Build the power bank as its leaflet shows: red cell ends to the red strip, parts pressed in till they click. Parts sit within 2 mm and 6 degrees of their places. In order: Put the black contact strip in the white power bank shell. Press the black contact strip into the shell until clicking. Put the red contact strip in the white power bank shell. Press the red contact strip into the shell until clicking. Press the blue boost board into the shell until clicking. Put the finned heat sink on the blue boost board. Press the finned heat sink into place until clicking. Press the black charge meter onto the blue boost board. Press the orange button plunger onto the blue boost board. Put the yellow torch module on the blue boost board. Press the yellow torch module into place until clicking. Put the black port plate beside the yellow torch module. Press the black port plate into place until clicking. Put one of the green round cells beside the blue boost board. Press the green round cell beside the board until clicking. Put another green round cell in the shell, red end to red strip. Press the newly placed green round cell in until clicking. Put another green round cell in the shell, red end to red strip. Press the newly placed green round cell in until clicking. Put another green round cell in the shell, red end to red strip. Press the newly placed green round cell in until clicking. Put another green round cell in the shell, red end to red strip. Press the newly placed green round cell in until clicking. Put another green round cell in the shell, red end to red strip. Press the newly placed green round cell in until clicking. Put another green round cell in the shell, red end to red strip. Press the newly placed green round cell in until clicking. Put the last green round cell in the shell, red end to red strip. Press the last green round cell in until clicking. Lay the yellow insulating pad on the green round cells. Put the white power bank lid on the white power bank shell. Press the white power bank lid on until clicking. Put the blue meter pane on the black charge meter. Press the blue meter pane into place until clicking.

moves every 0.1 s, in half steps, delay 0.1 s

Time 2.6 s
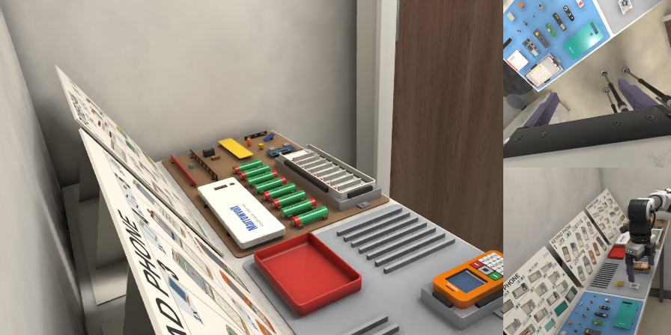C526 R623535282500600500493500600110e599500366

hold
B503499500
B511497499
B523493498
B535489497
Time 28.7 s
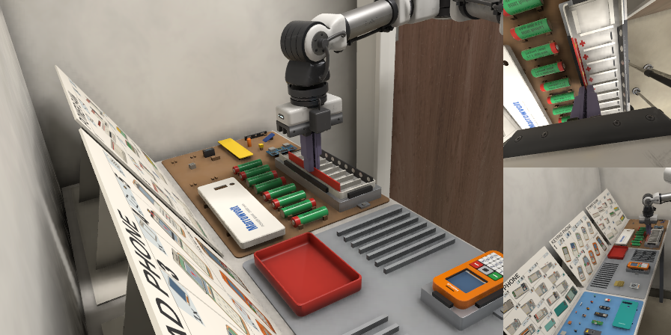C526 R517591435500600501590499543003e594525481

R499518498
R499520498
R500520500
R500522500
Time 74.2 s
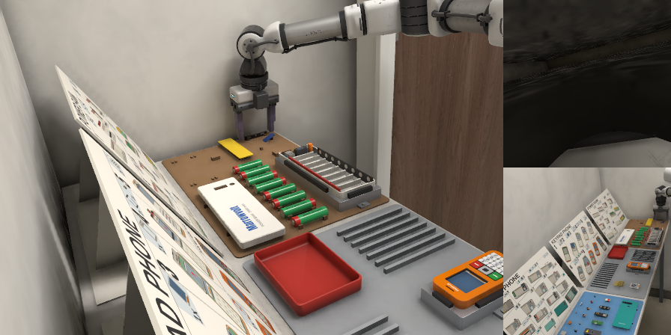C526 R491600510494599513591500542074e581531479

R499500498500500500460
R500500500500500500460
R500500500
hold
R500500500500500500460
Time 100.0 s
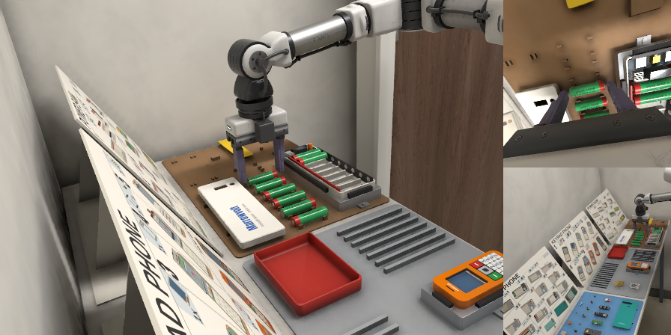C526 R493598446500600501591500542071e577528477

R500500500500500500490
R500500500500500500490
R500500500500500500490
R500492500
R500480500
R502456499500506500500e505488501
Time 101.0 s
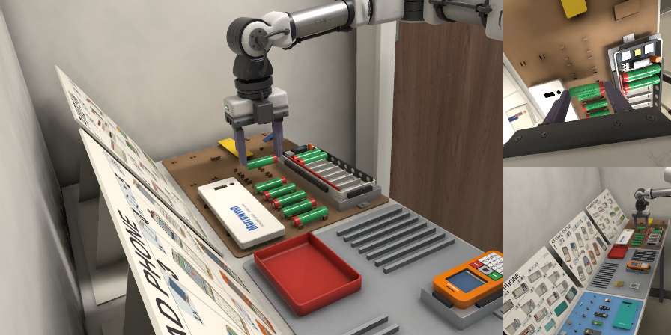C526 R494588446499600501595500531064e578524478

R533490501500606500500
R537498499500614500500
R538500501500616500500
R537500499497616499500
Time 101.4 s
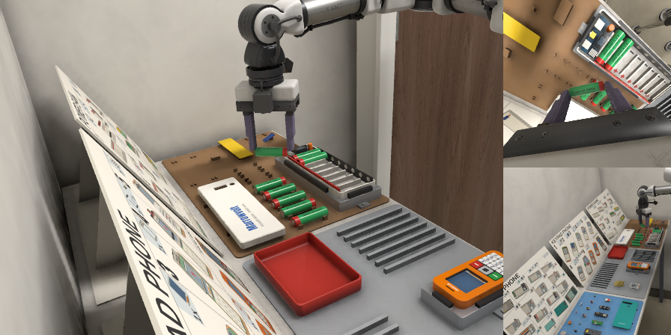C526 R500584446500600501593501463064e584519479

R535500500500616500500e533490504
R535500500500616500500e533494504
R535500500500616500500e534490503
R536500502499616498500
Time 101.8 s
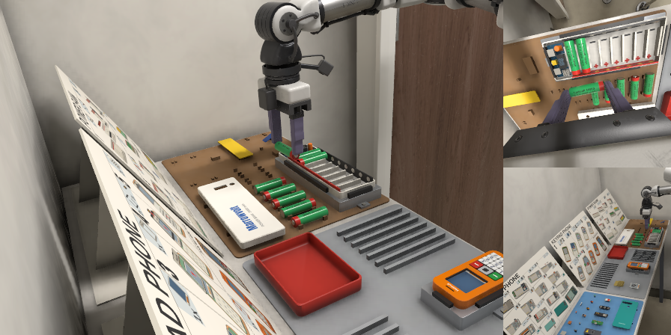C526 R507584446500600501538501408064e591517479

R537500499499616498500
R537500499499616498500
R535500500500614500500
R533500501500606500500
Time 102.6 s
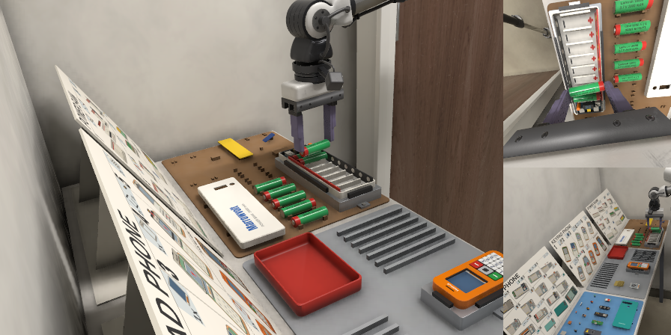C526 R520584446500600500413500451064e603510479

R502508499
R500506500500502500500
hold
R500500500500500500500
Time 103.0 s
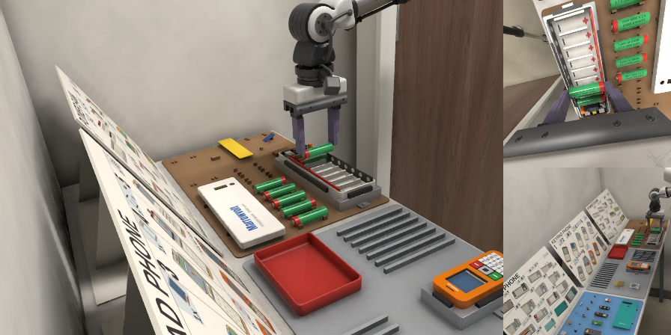C526 R521586446500600500409500458064e603510479

hold
R500500500
hold
hold
hold
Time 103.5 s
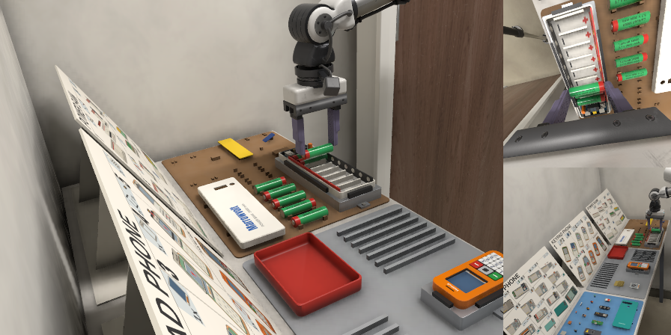C526 R521586446500600500409500458064e603510479

R503504501503500493500
R504510502506500490500
R503514501506500490500
R500514500503500493500
R497510499
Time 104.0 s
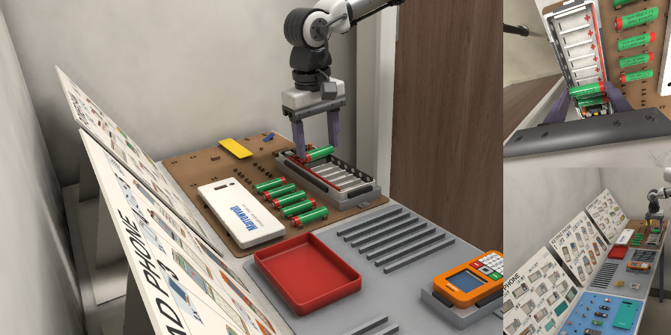C526 R521588446505600503409506458064e600509479

R496506498
R496506498
R499508498498500504500
R500512500495500508500e522520506
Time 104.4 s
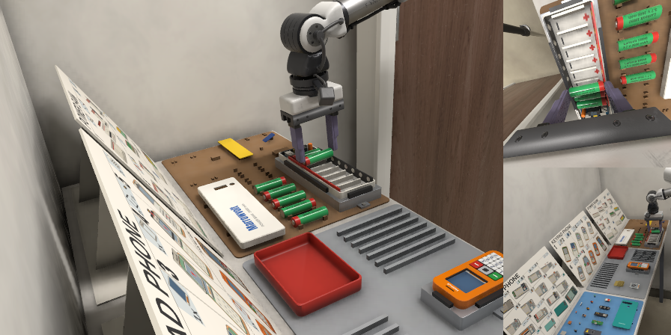C526 R521589446506600503410507458064e598510479

R501512502495500512500e532526507
R501512502496500509500e520516502
R502508499498500504510e510506501
R502504499500500500506e500502500
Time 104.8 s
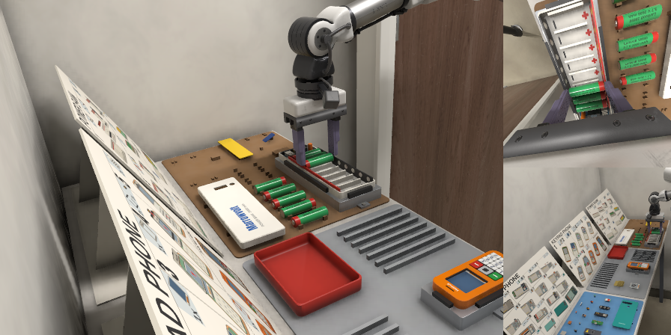C526 R521592446500600501409500458064e602513480

R500500500
hold
hold
R500494500
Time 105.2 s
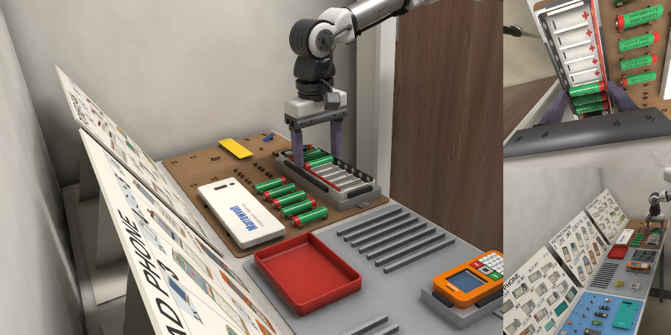C526 R521592446500600501409500458072e602514480

R500490500500500500482
R500490500
hold
hold
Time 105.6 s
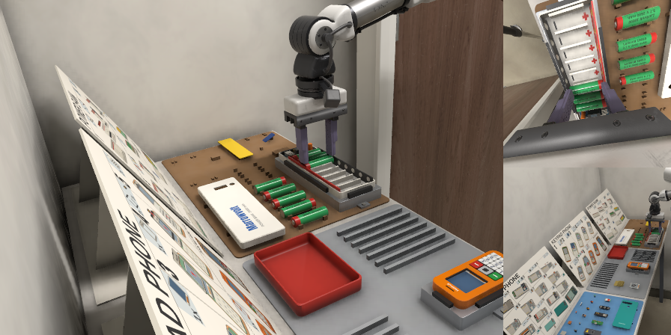C526 R521591446500600501409500458052e602513480

hold
R500504500
R500508500
R500514500
R500516500
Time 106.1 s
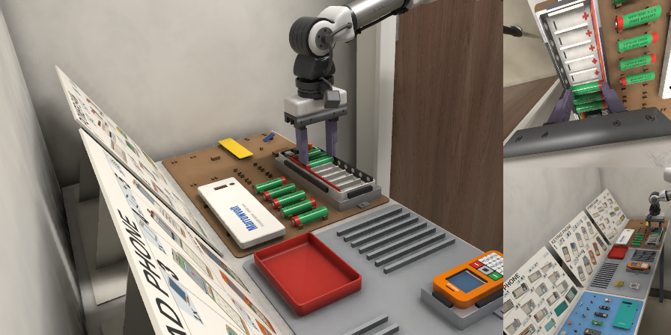C526 R521592446500600501409500458052e602513480

R500522500
R500530500
R500532500
hold
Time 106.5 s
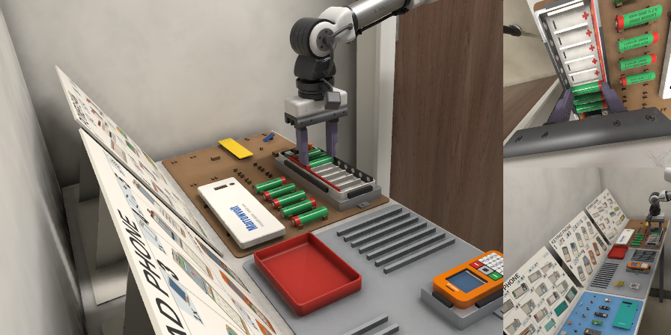C526 R521592446500600501409500458052e602513480

hold
R500524500
R500514500499500498525
R497494499
R488474495
R463468489
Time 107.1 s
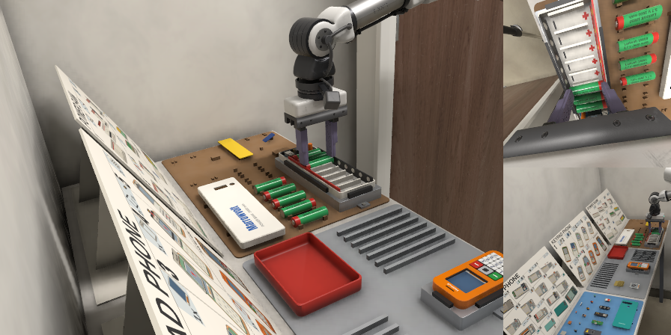C526 R521592446500600501409501458052e602513480

R438478481
R412492473
R403500469
R416510473
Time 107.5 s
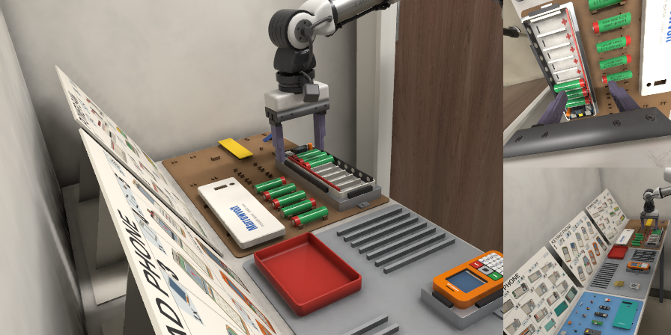C526 R510587443501600501409501458077e591511478

R439520480
R466524490
R486520497
hold
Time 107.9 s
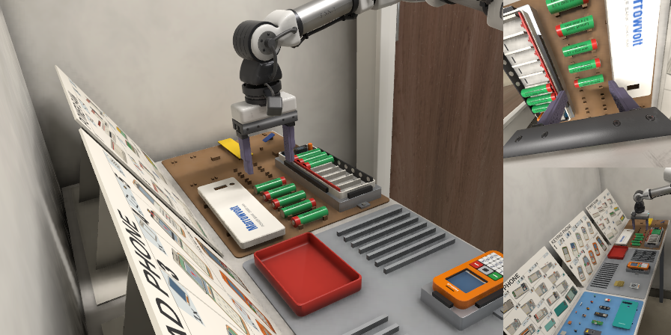C526 R497590438501600501409501458077e576514476

R500504500
hold
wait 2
R500504500500498500495
R500510500
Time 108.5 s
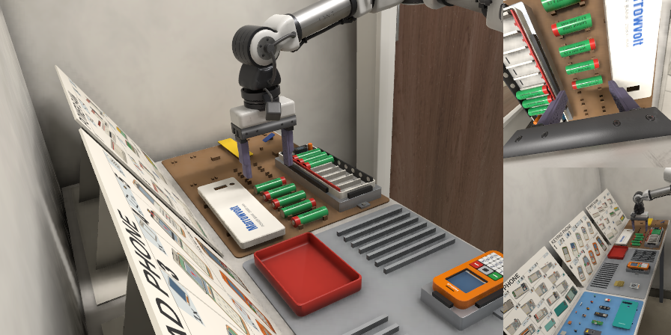C526 R496592438500600501409501458077e576515476

R501522497
R501532497498500501500
R501530497
R500520500
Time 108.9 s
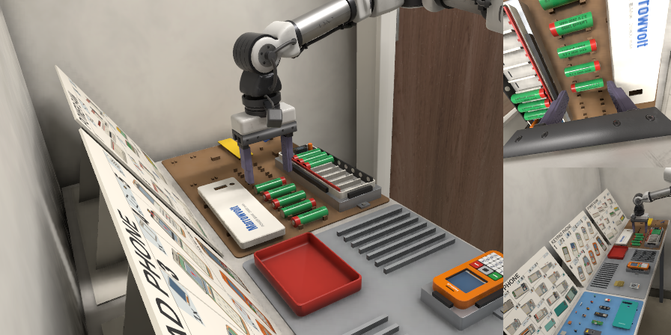C526 R496595438500600500410500457072e576517476

R500510500
R500504500500500500460
R500500500500500500460
R500500500500500500490
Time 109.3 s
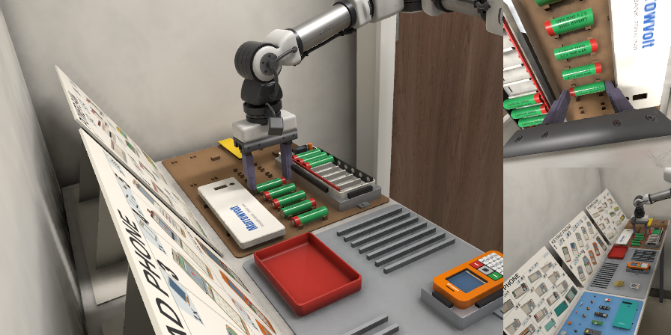C526 R496598438500600500410500457065e575518476

R500500500501500502490
R500498500501500502490
R500492500500500500500
R500480500
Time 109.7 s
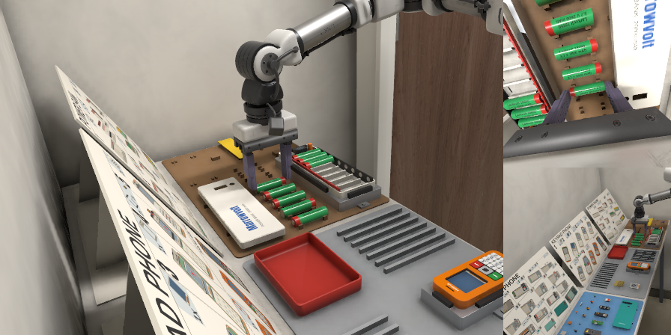C526 R496598438499600500410500457064e576518476

R501458502500494500500e506482499
R505438501500486500500e514478501
R513436502500462500500
R520450502500434500500
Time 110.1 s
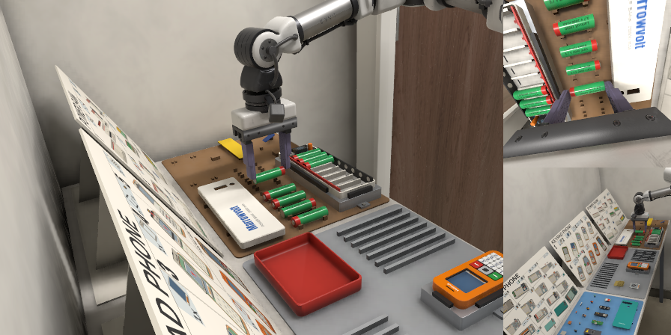C526 R497591438500600500412500453064e577515476

R527474503500408500500
R533490504500394500500
R535500505500386500500
R535500505500384500500
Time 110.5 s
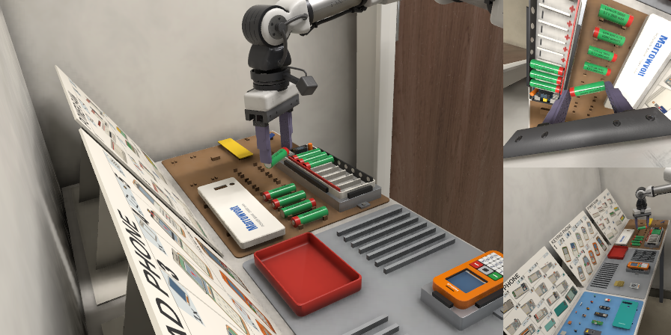C526 R502584439500600500451500413064e583514477

R533500504500384500500
R533500504500386500500
R534500503500386500500
R535500505500384500500
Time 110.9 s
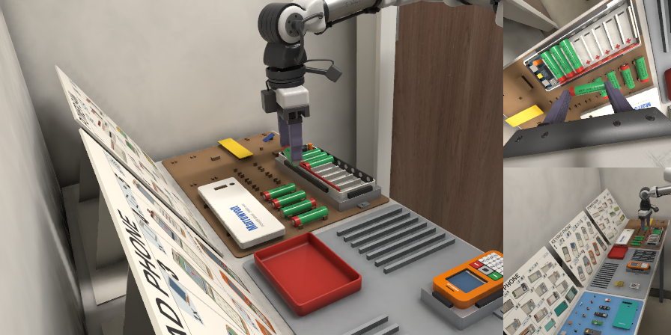C526 R509584440500600500528500404064e589516479

R535500505500384500500
R534500503500384500500
R534500503500384500500
R533500504500386500500
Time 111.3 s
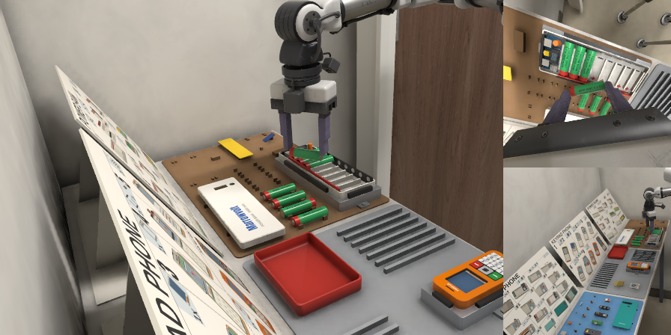C526 R516584440500600500589500454064e596518480

R531500505500394500500e532518502
R528500504500406500500
R520504502500432500500
R512508500500460500500
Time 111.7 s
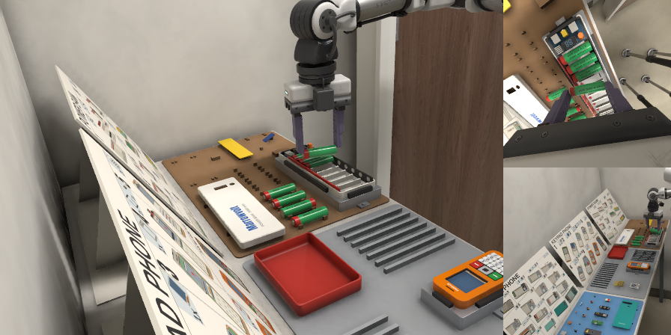C526 R522584441500600500597500525064e603521481

R504510500500482500500
R503510501
hold
R500502500
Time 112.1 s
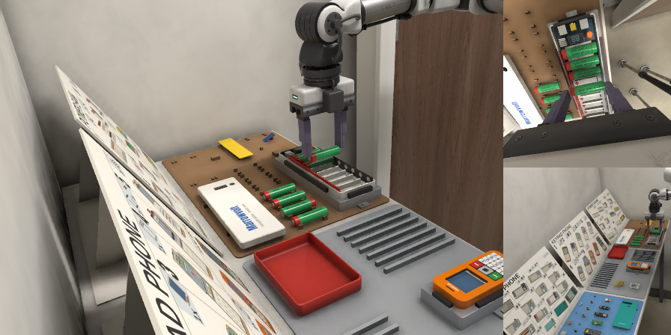C526 R524586441500600500590500543064e605522481

hold
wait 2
R500506500503500493500
R501512502505502488500
R500514500505502488500
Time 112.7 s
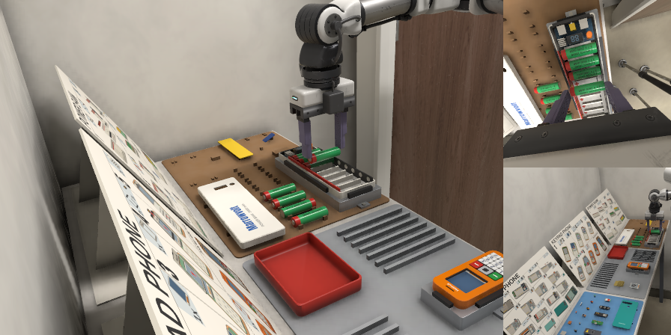C526 R524586441501600501590499543064e604522481

R500512500503500493500
R499508498
R496506498
R495506499
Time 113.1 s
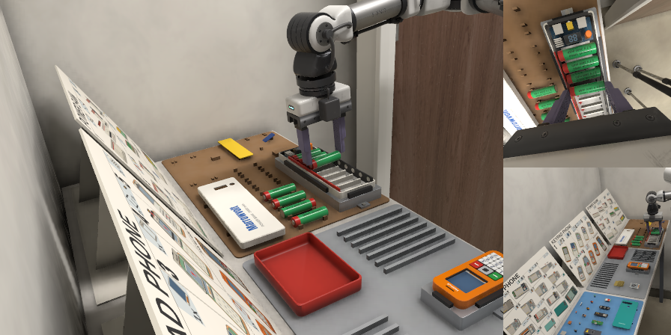C526 R524589441507600503590493542064e599522481

R497510499499500503500
R500512500496500509500
R500514500494500513500
R500510500
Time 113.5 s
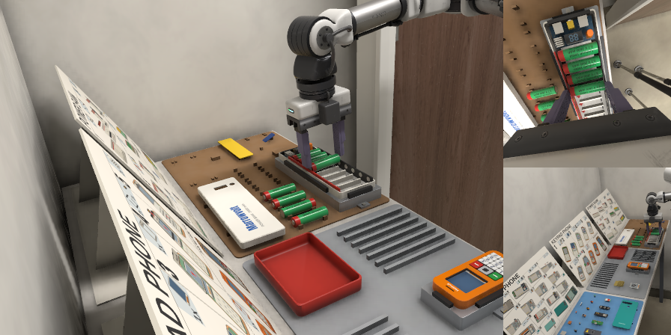C526 R523591441505600503590495543064e600523481

R500508500498500504510
R500506500500500500506
hold
hold
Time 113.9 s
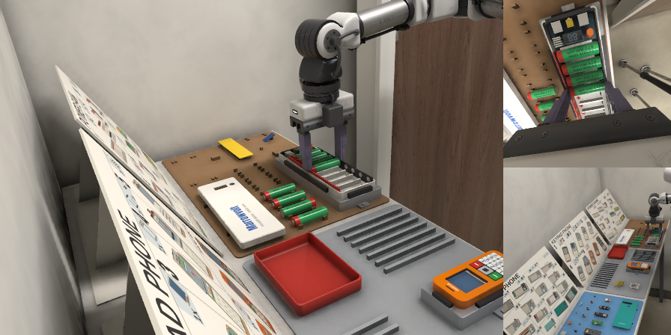C526 R523592441500600500590500543064e604525481

hold
hold
R500498500
R500494500
R500490500500500500482
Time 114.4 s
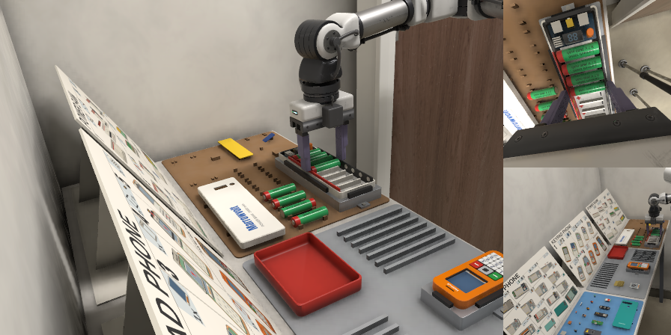C526 R523592441501600500590499543070e603525481

R500492500
hold
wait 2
R500502500
R500508500
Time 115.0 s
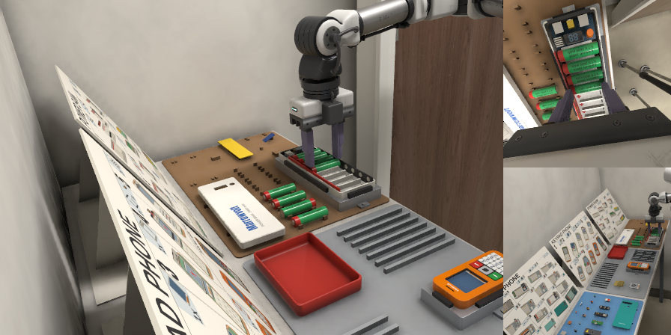C526 R523591441501600500590499543052e604524481

R500512500
R500516500
R500522500
R500528500
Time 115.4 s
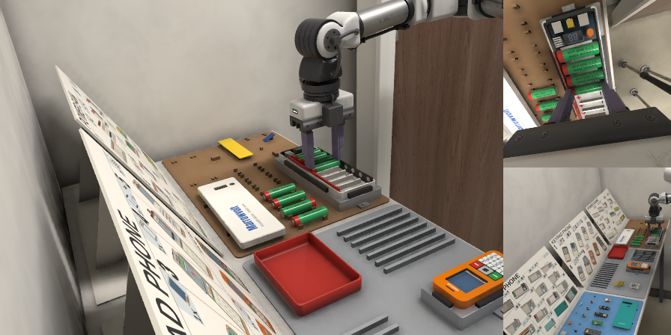C526 R523592441500600500590500543052e604525481

R500530500
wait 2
R500522500
R500512500499502498525
R496492498
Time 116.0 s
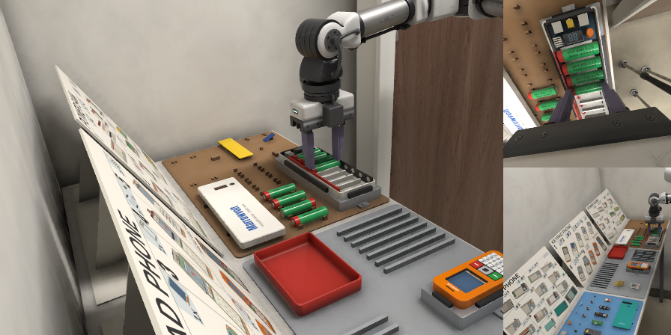C526 R523592441500600501590500543052e603525481

R490474494500500500500
R465468484
R441476472
R418492460
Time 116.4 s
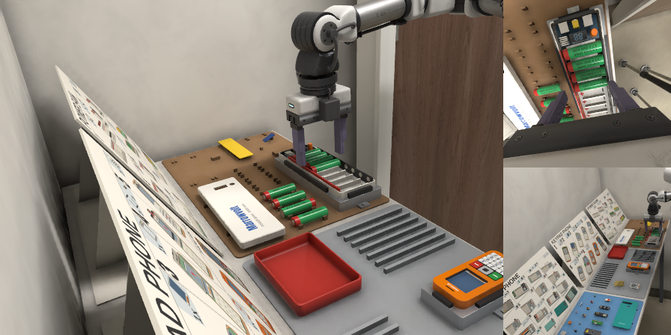C526 R521588440500600500591500542077e600523481

R410500458
R422512463
R443520474
R469524486
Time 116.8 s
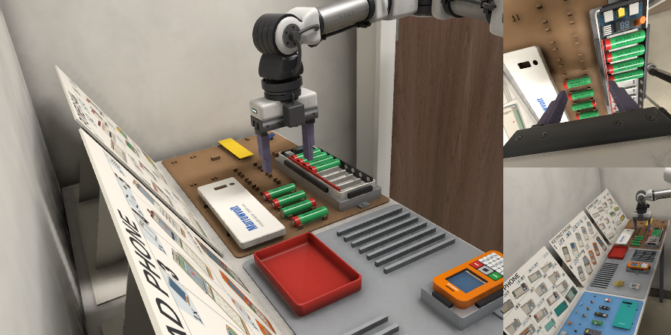C526 R504588432501600500591499543077e581523478

R487518494
R497510499
R500504500
hold
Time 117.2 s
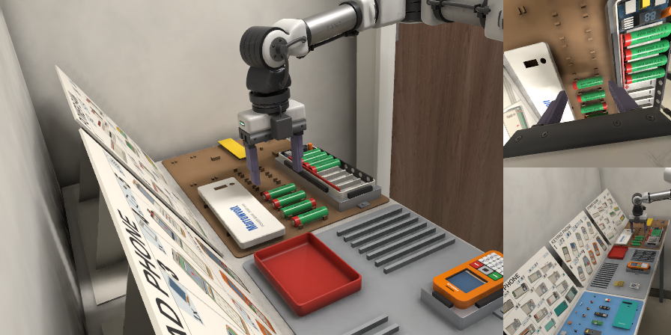C526 R500591430500600500591499543077e576524477

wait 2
R500504500
R500510500
R500524500
R502534499e501522502
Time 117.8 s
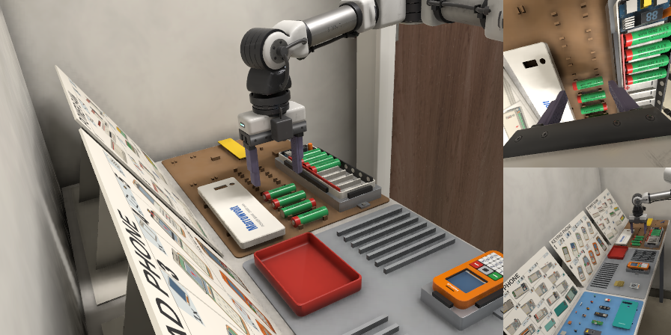C526 R500592430500600500591500543077e576525477

R502532499e501526502
R500520500e497516499
R499508503
R500504500
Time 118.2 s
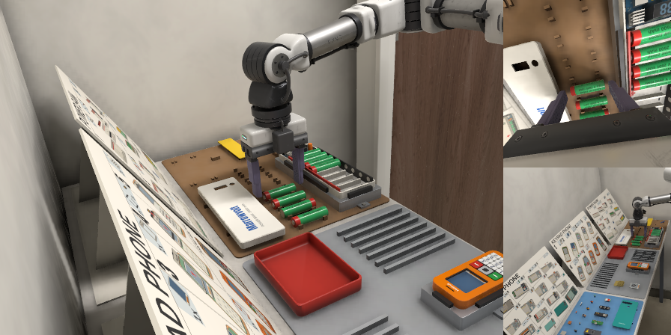C526 R500598430500600500591499542077e576529477

hold
R500500500500500500460
R500500500500500500460
R500500500500500500460
hold
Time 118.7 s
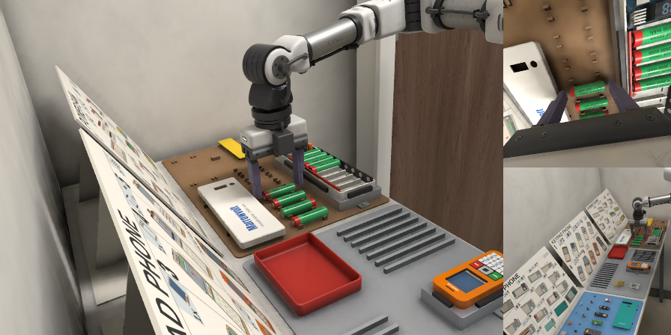C526 R500598430500600500591500542077e576529477

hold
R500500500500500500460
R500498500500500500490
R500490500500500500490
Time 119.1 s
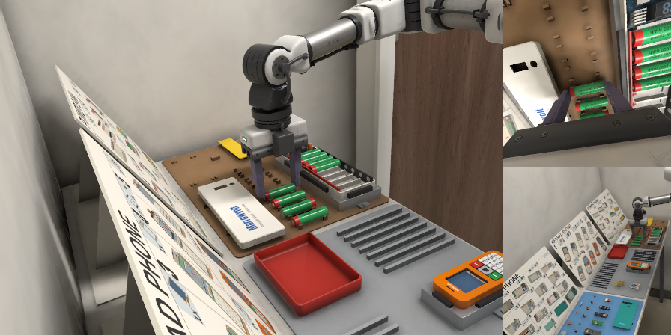C526 R500598430500600500590499543064e576529477

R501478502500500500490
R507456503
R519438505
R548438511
